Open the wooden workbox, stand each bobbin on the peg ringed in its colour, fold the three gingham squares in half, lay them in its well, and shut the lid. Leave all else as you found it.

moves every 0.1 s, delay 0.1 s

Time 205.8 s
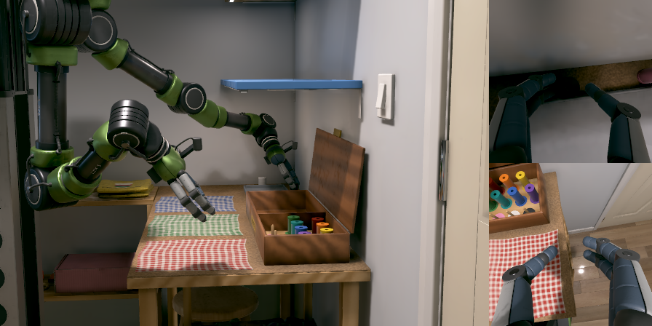C508 R477567554561579501500501400038t500471646i512527646m488527647e388561590 L538593774550587493487500401044t500531646i512470647m488470646e449517743

hold
hold
hold
Lt500495500i500504500m500504500
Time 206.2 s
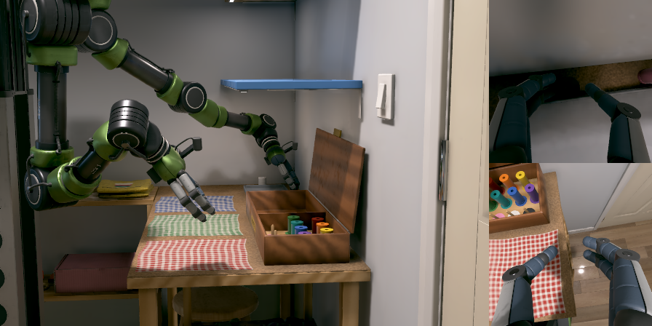C508 R477567554561579501500501400038t500471646i512527646m488527647e388561590 L538594774550587494487500401044t500531646i512470647m488470646e449516743

Lt500494500i500505500m500505500
Li500505500
Lt500494500i500505500m500505500
Lt500494500i500505500m500505500
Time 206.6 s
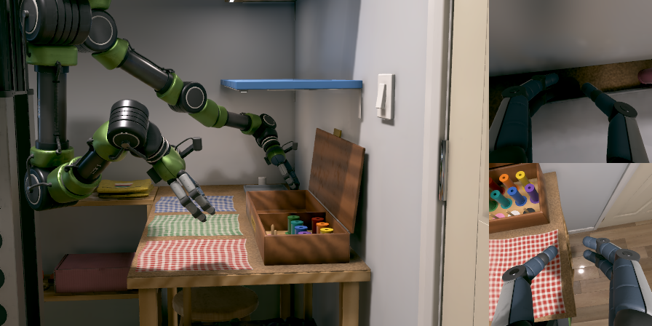C508 R477567554561579501500501400038t500471646i512527646m488527647e388561590 L538594774550587494487500401034t500526646i512474647m488474646e449516743

Lt500494500i500505500m500505500
Lt500494500i500505500m500505500
Lt500497500i500505500m500505500
Lt500498499i500501500m500501500
Lt500494498i500504499m500503499
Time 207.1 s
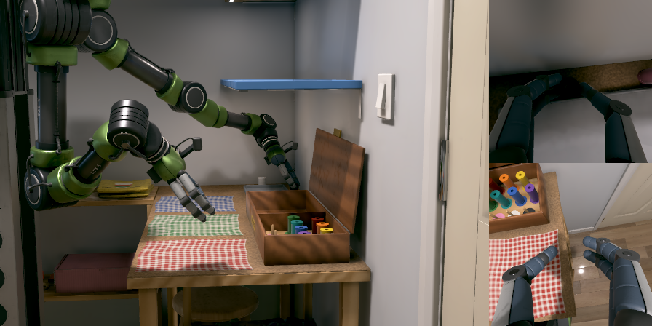C508 R477567554561579501500501400038t500471646i512527646m488527647e388561590 L538594774550587494487500401023t500520646i512479647m488479647e449516743

Lt500489496i500506498m500506498
Lt500488495i500509497m500509497
Lt500489496
Lt500489496i500510497m500510497
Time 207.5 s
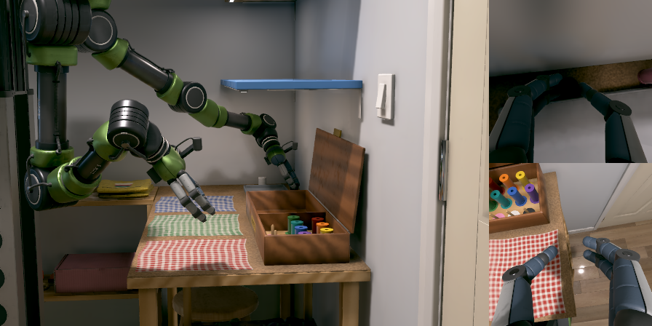C508 R477567554561579501500501400038t500471646i512527646m488527647e388561590 L538594774550587494487500401022t500518645i512480647m488479647e449516743

hold
hold
L499488499
L498476499
L497464498
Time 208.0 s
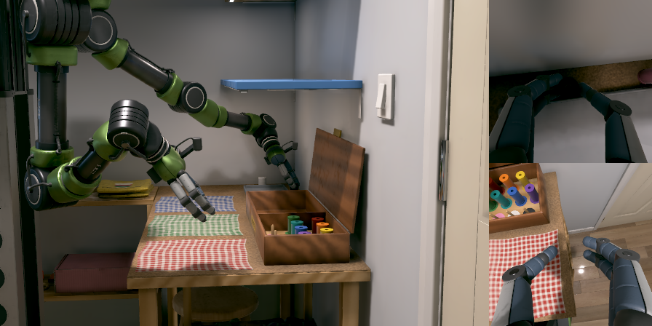C508 R477567554561579501500501400038t500471646i512527646m488527647e388561590 L538593774550587493487500401021t500518645i512480647m488479647e449517743

L495458497500500499500
L490461491500500498500
L483468483500500496500
L473477471500500496500
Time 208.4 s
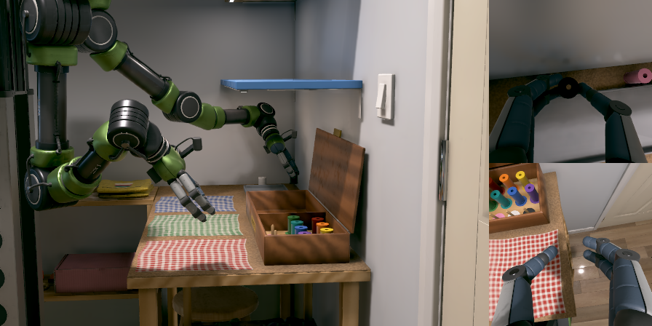C508 R477567554561579500500501400038t500471646i512527646m488527647e388561590 L537581773550586494488500401021t500518645i512480647m488479647e443528738

L466482460499501495500
L460485450499501495500
L457487442499501495500
L458489437499500495500
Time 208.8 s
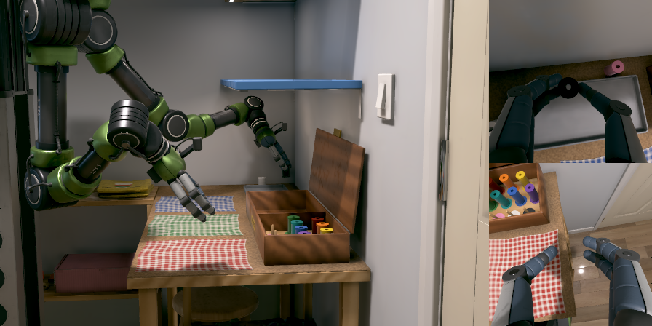C508 R477567554561579500500501400038t500471646i512527646m488527647e388561590 L527575761555584493487500401021t500518645i512480647m488479647e430544727

L461491436499500495500
L468494438499501496500
L475496440499501496500
L482497442
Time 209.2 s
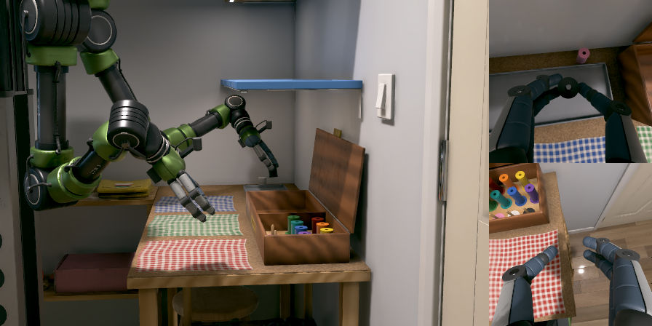C508 R477567554561579501500501400038t500471646i512527646m488527647e388561590 L516573742559581493487501401021t500518645i512480647m488479647e417554714

L487498443
L489498444
L490499443
L491499442
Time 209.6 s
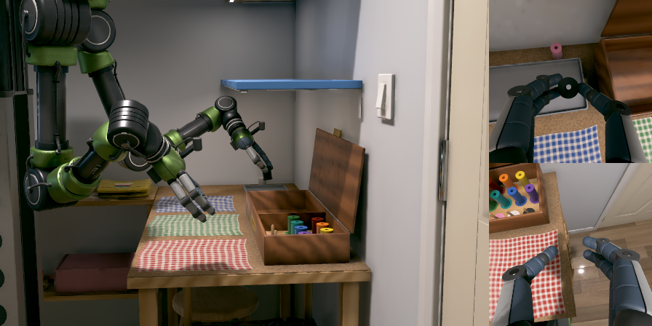C508 R477567554561579501500501400038t500471646i512527646m488527647e388561590 L512572727560580493487501401021t500518645i512480647m488479647e411558707

L491499440
L492499440t500490497i500510496
L493499439
L494499439
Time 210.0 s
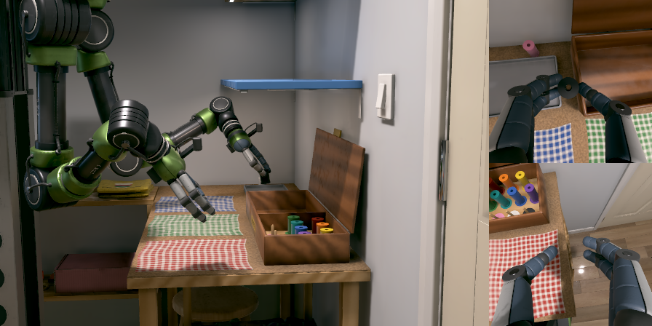C508 R477567554561579501500501400038t500471646i512527646m488527647e388561590 L510572709560580493487501401021t500518645i512480647m488479647e405560699

L495499438500501499500
L496499438
L496499438
L497499438
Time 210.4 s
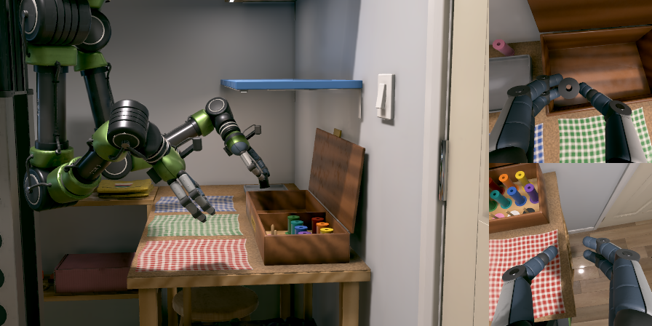C508 R477567554561579501500501400038t500471646i512527646m488527647e388561590 L509572687560579493487501401021t500519645i512480646m488480647e399561694

L497499438
L499499438
L499499439
L501499439
